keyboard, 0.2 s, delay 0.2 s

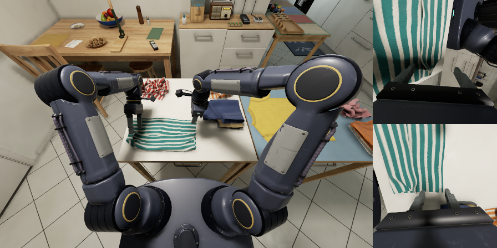R 35 543 407, -14 99 3, 0 -3 100, 50. L -245 559 345, -1 68 -74, 0 -74 -68, 101. Base. Head 0 56. Camera 1442, 0 83 56, 100 0 0

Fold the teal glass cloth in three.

R> r1
